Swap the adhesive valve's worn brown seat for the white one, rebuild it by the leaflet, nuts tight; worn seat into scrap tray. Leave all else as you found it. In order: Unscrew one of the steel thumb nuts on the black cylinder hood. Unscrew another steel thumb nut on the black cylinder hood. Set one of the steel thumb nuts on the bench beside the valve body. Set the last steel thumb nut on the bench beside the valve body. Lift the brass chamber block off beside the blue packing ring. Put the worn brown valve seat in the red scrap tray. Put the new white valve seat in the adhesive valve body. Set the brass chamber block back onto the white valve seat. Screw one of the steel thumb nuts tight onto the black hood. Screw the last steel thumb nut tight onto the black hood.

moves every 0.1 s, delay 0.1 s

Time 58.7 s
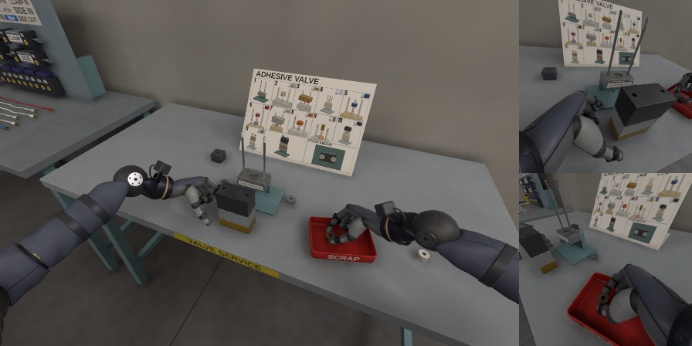C539 R545626344438579498497500600008t515531624i515563625m507545563r490542556l478542551e622582254 L471623366565571471460500408059t515504625i515402626m506457574r490460566l478461560e388597289 E516539

hold
hold
hold
Rt501506498i501494498
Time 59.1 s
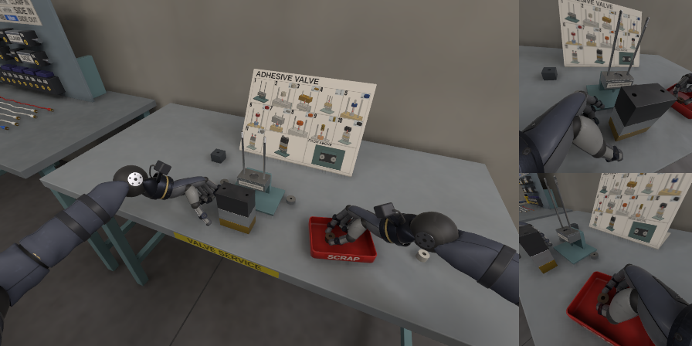C539 R545626344438579498497500600008t515531624i515563625m507545563r490542556l478542551e621582255 L471623366565571471460500408059t515504625i515402626m506457574r490460566l478461560e388597289 E516539

R500501500t499500500i500499500
R500500500t500498500i500501500
R500496499t500497500i500503500
R500483499t500497500i500504500
R502470499500501500500t500492500i500508500m500499503r500499502l500499501
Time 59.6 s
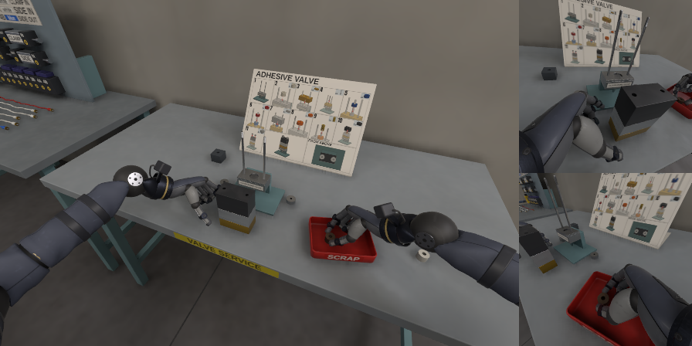C539 R545626344438579498497500600012t515528624i515565625m507545563r490542556l478542551e622582254 L471623366565571471460500408059t515504625i515402626m506457574r490460566l478461560e388597289 E516539

R513464495500503501500t500484500i500515500m500499506r501497503l501498505
R525465491500505501500t500482500i500517500r500499506l500499504
R538478487500511502500m499500506r500499504l501498504
R546492485500516503500m499500505r500500503l501499504
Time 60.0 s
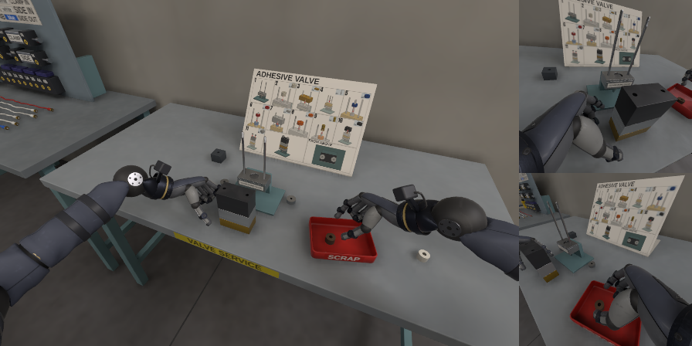C539 R551612342438578501502500600033t515514624i515580625m507544568r490540560l478540554e626576250 L471623366565570471460500408059t515504625i515402626m506457574r490460566l478461560e389597289 E516539

R549501484500518503500m500500504r500500502l501499504
R548501484500519503500m500500503r500500502
R547502484500519503500r500500502
R548502484501519503500r500500502l500500501
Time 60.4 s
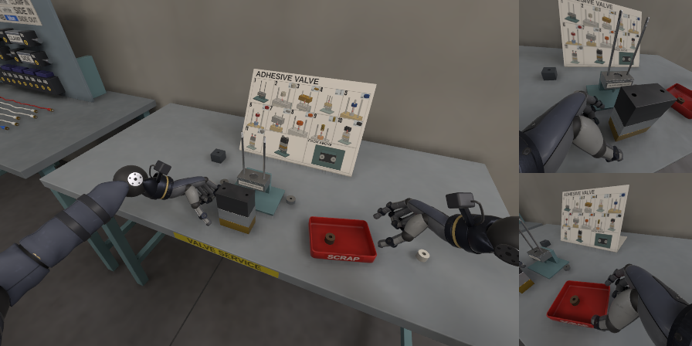C539 R571610336437576518528500596042t515508624i515586625m506544573r490540563l479539559e633572232 L471623366565571471460500408059t515504625i515402626m506457574r490460566l478461560e388597289 E516539

R548502485501519503500r500500502
R547503485501518503500
R543509486501518502500
R536516488501517502500
